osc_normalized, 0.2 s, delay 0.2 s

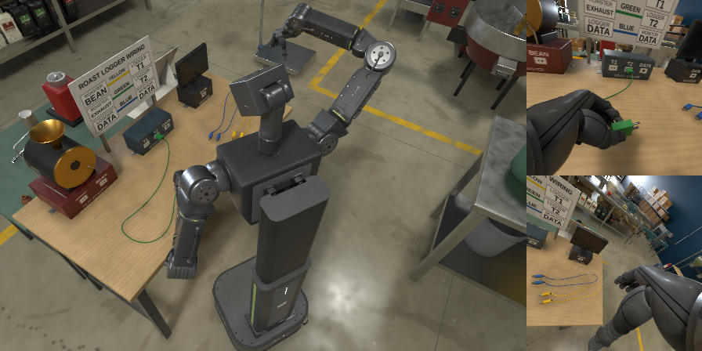R 487 -295 1360, 0 0 -100, 100 0 0, 81, tips 13 -10 103, 18 89 104, 3 89 105, -11 90 102, -24 88 86. L 424 154 920, 43 -62 -65, -78 -62 6, 8, tips 12 -29 105, 20 -49 105, 5 -49 106, -8 -35 47, -18 -35 43. Base. Camera -504 370 2096, 52 -34 -79, -49 -87 5

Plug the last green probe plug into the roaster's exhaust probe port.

[-0.001, 0.003, 0.001, 0.000, 0.000, 0.000, -1.00, 0.000, 0.000, 0.000, 0.000, 0.000, 0.000, 0.000, 0.000, 0.000, 0.000, 0.000, 0.000, 0.000, 0.000, 0.000, 0.010, 0.187, 0.015, -0.198, 0.034, 0.129, 1.00, 0.000, 0.000, 0.000, 0.000, 0.000, 0.000, 0.000, 0.000, 0.000, 0.000, 0.000, 0.000, 0.000, 0.000, 0.000, 0.000, 0.000, 0.000]
